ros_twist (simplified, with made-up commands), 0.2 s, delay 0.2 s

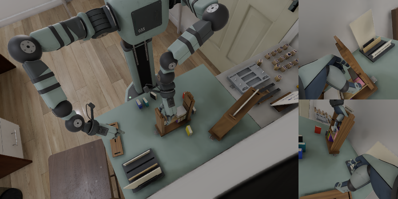R 435 -353 139, -16 25 -95, 79 62 3, 38, tips 13 5 105, 13 73 106, 5 37 62, -9 34 55. L 495 -134 155, -1 -31 -95, -100 2 0, 38, tips 13 -5 104, 13 -73 105, 5 -36 62, -8 -34 55. Base. Camera 744 -269 891, -44 14 -89, 47 88 -9

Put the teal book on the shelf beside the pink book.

right_twist: {linear: {x: -0.049, y: 0.088, z: -0.030}, angular: {x: 0.18, y: -0.44, z: 1.20}}
right_gripper: {position: 0.038}
right_thumb: {thumb_x: 0.000, thumb_y: 0.000, thumb_z: 0.000}
right_index: {index_x: 0.000, index_y: 0.000, index_z: 0.000}
right_middle: {middle_x: 0.000, middle_y: 0.000, middle_z: 0.000}
right_ring: {ring_x: 0.000, ring_y: 0.000, ring_z: 0.000}
left_twist: {linear: {x: -0.041, y: 0.153, z: 0.170}, angular: {x: 0.08, y: 0.18, z: -0.34}}
left_gripper: {position: 0.038}
left_thumb: {thumb_x: 0.000, thumb_y: 0.000, thumb_z: 0.000}
left_index: {index_x: 0.000, index_y: 0.000, index_z: 0.000}
left_middle: {middle_x: 0.000, middle_y: 0.000, middle_z: 0.000}
left_ring: {ring_x: 0.000, ring_y: 0.000, ring_z: 0.000}
cmd_vel: {linear: {x: 0.000, y: 0.000}, angular: {z: 0.00}}
